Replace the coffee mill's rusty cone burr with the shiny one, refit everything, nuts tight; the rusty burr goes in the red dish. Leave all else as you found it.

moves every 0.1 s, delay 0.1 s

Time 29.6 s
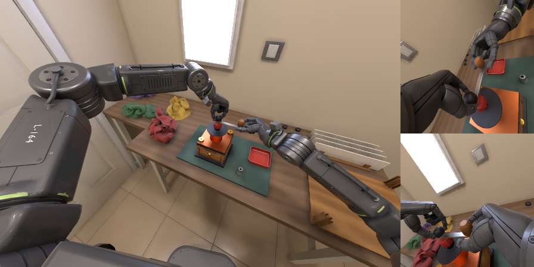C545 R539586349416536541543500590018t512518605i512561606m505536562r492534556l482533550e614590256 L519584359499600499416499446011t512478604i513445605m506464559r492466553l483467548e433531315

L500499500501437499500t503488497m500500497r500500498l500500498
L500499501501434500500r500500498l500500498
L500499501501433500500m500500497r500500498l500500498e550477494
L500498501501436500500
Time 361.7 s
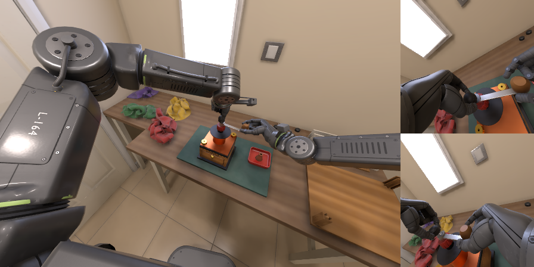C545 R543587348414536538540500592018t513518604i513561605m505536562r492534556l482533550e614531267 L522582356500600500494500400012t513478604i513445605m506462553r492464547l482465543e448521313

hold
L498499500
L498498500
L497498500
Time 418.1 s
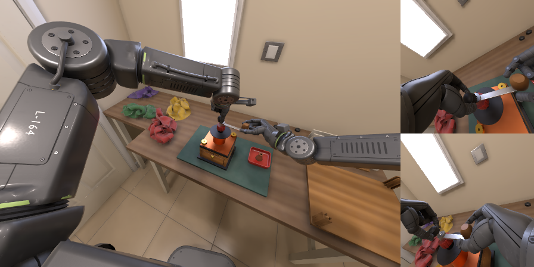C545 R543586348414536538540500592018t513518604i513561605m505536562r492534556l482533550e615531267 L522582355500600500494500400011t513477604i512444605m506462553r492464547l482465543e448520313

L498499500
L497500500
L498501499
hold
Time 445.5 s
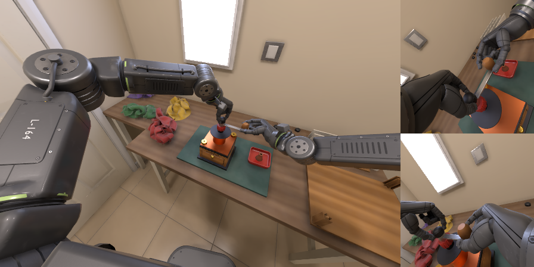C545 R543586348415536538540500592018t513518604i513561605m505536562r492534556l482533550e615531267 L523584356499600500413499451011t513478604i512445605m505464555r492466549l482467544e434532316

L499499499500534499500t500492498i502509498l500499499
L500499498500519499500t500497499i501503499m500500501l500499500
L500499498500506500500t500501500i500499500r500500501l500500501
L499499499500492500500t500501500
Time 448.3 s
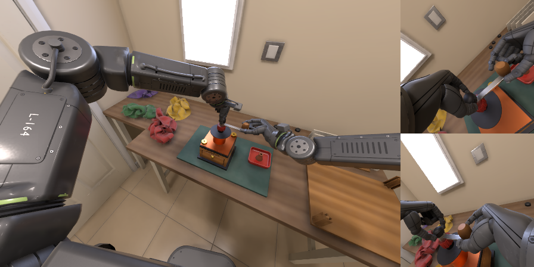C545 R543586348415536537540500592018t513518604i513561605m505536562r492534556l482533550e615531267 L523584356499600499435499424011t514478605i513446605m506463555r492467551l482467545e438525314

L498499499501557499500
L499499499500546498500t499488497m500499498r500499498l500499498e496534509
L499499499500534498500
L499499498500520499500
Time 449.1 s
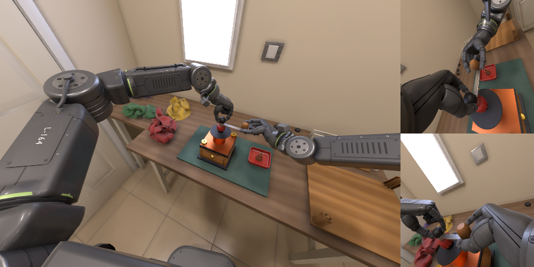C545 R543586348415536538540500592018t513518605i513561605m505536562r492534556l482533550e615531267 L523584356500600500402500480012t513478605i513446605m506463553r491465547l482465542e435539317

L499499499
Rt500500499 Lt499494499i501506499
L499499499500498500500t501500500i500501500
L499499499500493500500t500501500i500499500
L499500499500485500500t500502500i500499500
L500500500500471500500t499502500i500498500
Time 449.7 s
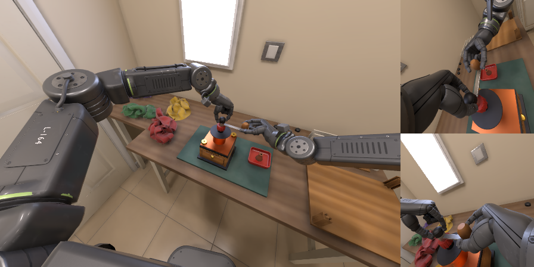C545 R543586348415536538540500592018t513518604i513561605m505536562r492534556l482533550e615531267 L523584356500600500404500473015t514480605i512443606m506463553r491465547l482465542e434537317

L500500499500455500500t500503500i500498500e508463491
L500499499500442500500t500505500i500493500m500501503r500500502l500500502
L500498499500435500500m500500505r500501503l500502504
L500498500501432499500t499502500i500496500m500500505r500502504l501502505e544466491
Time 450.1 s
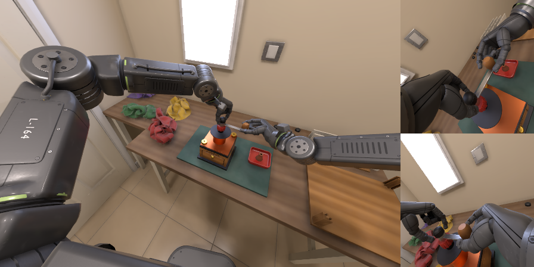C545 R543586348414536538540500592018t513518604i513561605m505536562r492534556l482533550e615531267 L523585356499600499436499423021t513484605i512438606m506463556r491465549l481465544e439524313

L500498502501430499500m500500505r500501505l500501503
L500498502502433500500m500500504e556484493
L500499500501439500500m500500503r500499503l500500501
L499499499501450501500t500494500i500508500m500500502r500500502l501501503e548495492
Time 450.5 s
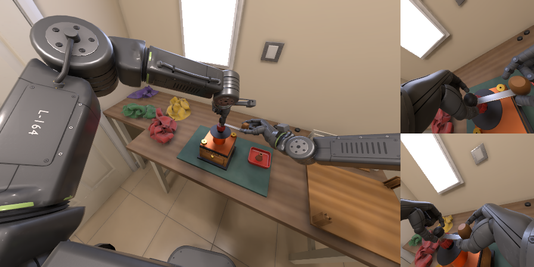C545 R543587348414536538540500592018t513518604i513561605m505536562r492534556l482533550e614531267 L523585357501600500510500400023t513485605i512437606m506463561r492466554l481466547e455517311

L499499498500465501500e537497492
L499499498500479500500t500495500i500508500r500500501e526495492
Lt500495500i501508500
Lt500499500i500504499e509495495
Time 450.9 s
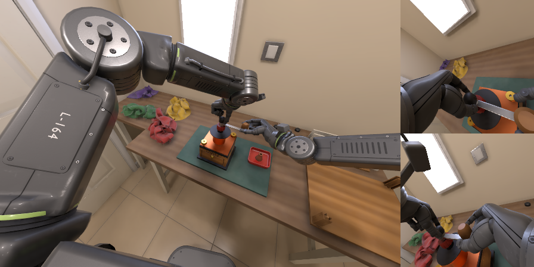C545 R543587348414536538540500592018t513518604i513561605m505536562r492534556l482533550e614531267 L523585357500600500541500409014t512480605i512444606m506463562r492466555l482467550e465515309

Lt500494499i501508498r500500499l500500499
L499500499500506500500t501489497i502511496m500500497r500500497l500500498
L499499499500515500500t501486496i502513495
L499499499500529500500i502513496l501500498e474502507
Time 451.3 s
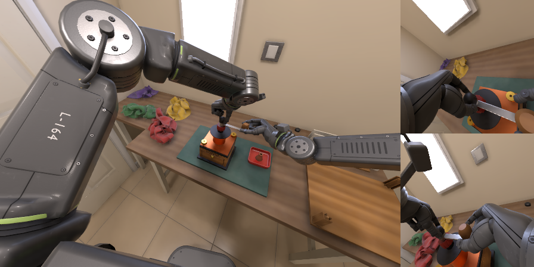C545 R543586348414536538540500592018t513518604i513561605m505536562r492534556l482533550e614531267 L523585357500600500536500407012t512479605i513446605m506463560r492466553l482467548e464514308

L499499498500543500500t501486497i502514496m500500497r500500498l501499498e457512513
L499499498500554500500t501487497r500500498e444522517
L498499497500561500500m500500497r500500498l500500498
L498499498500564499500
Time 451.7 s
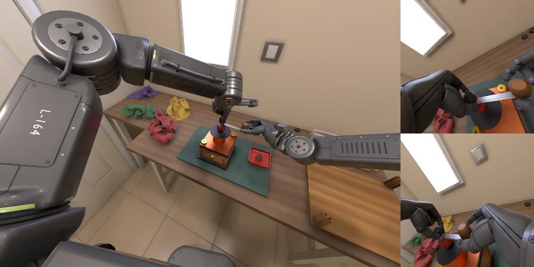C545 R543587348414536537540500592018t513518604i513561605m505536562r492534556l482533550e615531267 L523585357499600499479499402011t513478605i513446606m506463557r492466551l482466546e448519312

L498499498500566499500m500500498r500500498l500500498
L498499498501564499500
L498499499501560498500t499487497m500500498r500499498l500499498
L499499499500552498500
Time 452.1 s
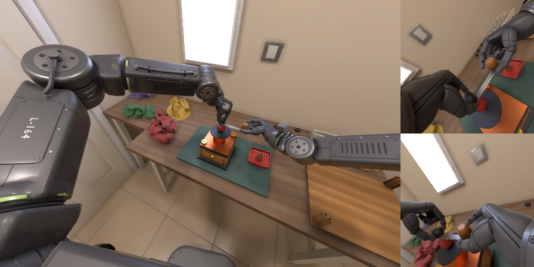C545 R543587348415536538540500592018t513518604i513561605m505536562r492534556l482533550e615531267 L523585356499600500417499444011t514478605i512446606m506463555r492466549l482466544e435531315

L499499499500541499500e499529507
L499499498500527499500t499494498i501508498
L499499498500513499500t500500499i500501500m500500501r500501501l500500501
L499499498500499500500t500501500i500499500
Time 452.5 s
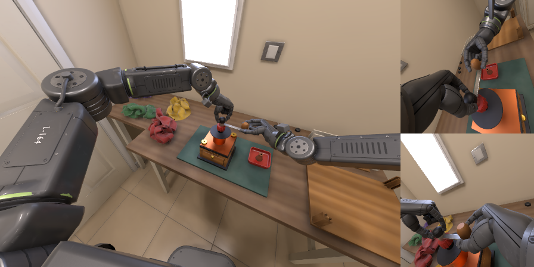C545 R543587348415536538540500592018t513518604i513561605m505536562r492534556l482533550e614531267 L523585356500600500402500479013t514479604i512445606m506463554r492466549l482466544e434538317

Rt500501501 L499499499500486500500t500501500i500498500
Rt500501500 L500499499500471500500t500502500i500498499
L500499499500455500500t500502500i500498500
L501499499500442500500t500506500i500492500m500500503r500500502l500500501
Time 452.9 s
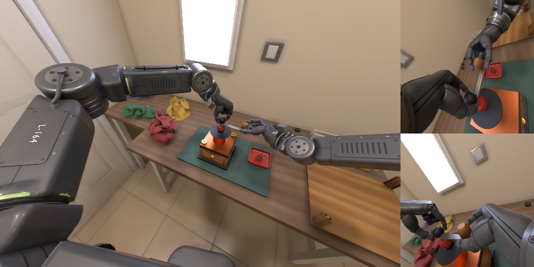C545 R543587348415536537540500592017t513518604i513561605m505536562r492534556l482533550e615531267 L523585356499600500412499452016t514481604i512442606m506463555r492466549l482466544e435532315

L500499500500435500500t499505500i500494500m500500505r500500503l500500502e532457489
L501499501501431499500t499502500m499500505l501501504
Rt500499500 L500498502501430499500m499500504e552474491
L500498501501433500500r500500502
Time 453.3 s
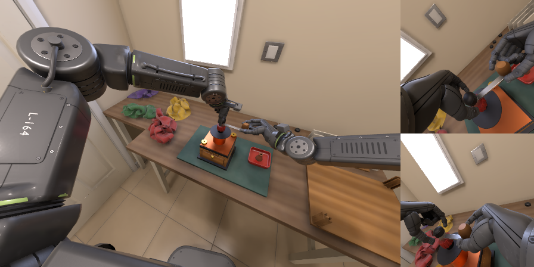C545 R543587348414536538540500592017t513518604i513561605m505536562r492534556l482533550e615531267 L523585357500600499472499404023t513485604i512436606m505463560r492467552l482467548e446519312

L499498500501439500500l500500502e554492493
L498499499501450501500t499495500i500506500m500500501r500500503e548495492
L498499498501465501500m500500501
L499500498500479501500t500495500i500506500e525497493
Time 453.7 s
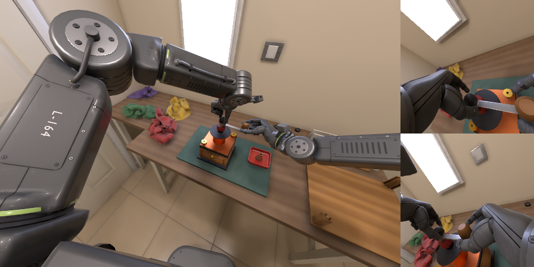C545 R543587348414536538540500592018t513518604i513561605m505536562r492534556l482533550e614531267 L523585357501600500534500406017t512482605i513440606m505463562r492467555l482467550e462516310

Lt500496500i500507500
Lt500496500i500507500
Lt500501500i500505500
L499499499500506500500t501495499i501506498
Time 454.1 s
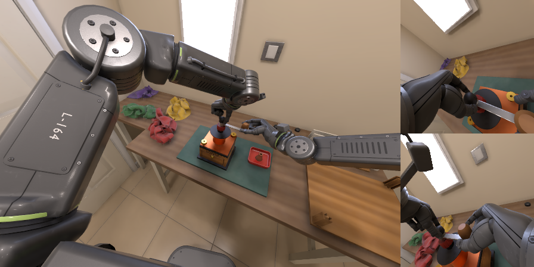C545 R543586348414536538540500592018t513518604i513561605m505536562r492534556l482533550e614531267 L523585357500600500541500409014t512480605i512445606m505463562r492467556l482467550e465515308

L499499499500515500500t502490498i502509497m500500498r500500498l500500498
L499499499500529500500t502486496i502512496m500500497
L499500498500543500500r500500497e459507510
L499500497500554499500t501487497i502513496m500500497l501500498e446518514
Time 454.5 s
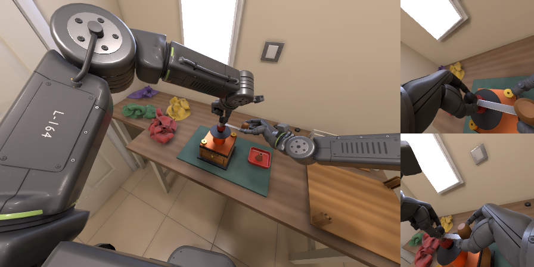C545 R543586348414536537540500592018t513517604i513561605m505536562r492534556l482533550e614531267 L523585357499600500514500401011t513478604i513446606m505463560r492467553l482467548e458515310

L499499497500561499500t500487497r500500498
L498499498500564499500m500500497r500500498l501500498
L498499498500566499500
Rt500501500 L499499498501564499500t499488497m500500497r500500498l500500498
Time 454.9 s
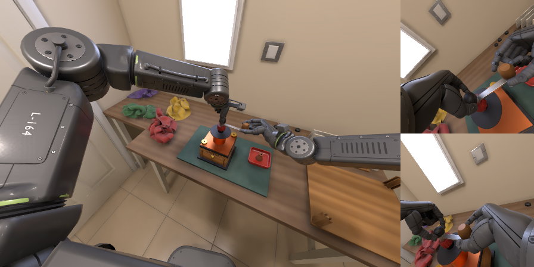C545 R543587348415536537540500592019t513517604i513561605m505536562r492534556l482533550e615531267 L523585356499600499443499418011t514478604i513445606m505463556r492467551l483467546e440524314

L499499499501560499500
L498499499500552499500m500500498r500500498l500500498
L498499499500541499500e500530508
L499499498499527498500m500499498r500499498l500499499
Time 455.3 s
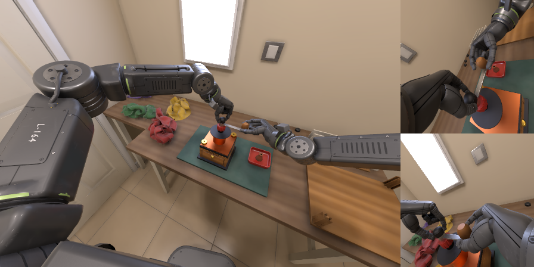C545 R543587348415536538540500592018t513518604i513561605m505536562r492534556l482533550e615531267 L523585356499600500405499468011t513478604i513445606m505463554r492467549l482467544e434536316

Rt499501500 L500499498500514499500
hold
hold
Lr499499499l500499499
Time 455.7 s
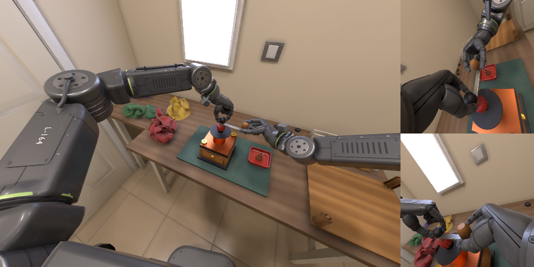C545 R543586348414536538540500592018t512518604i513561605m505536562r492534556l482533550e615531267 L523585356500600500402500480012t513478604i513446606m505462552r492465547l482465543e435538317

hold
Rt500501500 Lt499491498i501510497r500499500
L499499499500499500500t500497499i501503499r500500501l500501500
L499499499500497500500t500501500i500499500r501501501l500501501
L499499499500490500500t500501500i500499500
Rt501500500 L499499499500479500500t500502500i500499500
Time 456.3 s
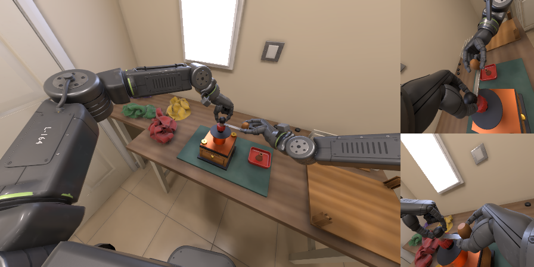C545 R543586348414536538540500592017t512519604i513561605m505536562r492534556l482533550e615531267 L523585356500600500403500476014t513480604i513444606m505462552r492466548l482466543e434538317

L500499499500463500500t500502500i500498500
L500499499500448500500t500506500i500493500m500500502r500500501l501500501e512457489
L500499499500438500500i500493500m500501505r499500503l500500501
L500499500501433499500t500503500i500496500r499501503l500501504
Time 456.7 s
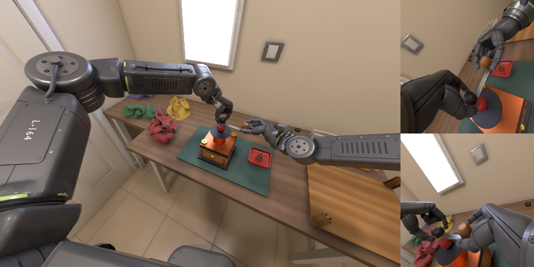C545 R543586348415536537540500592017t513518604i513561605m505536562r492534556l482533550e615531267 L523585356499600499429499430022t513485604i513438606m505463555r492466549l482466544e437525314

L500499501501430499500m500500505r499500505e547471491
L500499501501431500500m500500505
L500498501501436500500
L499498500501443501500t500497500i500504499m500500503r500500502l501500503e553493492
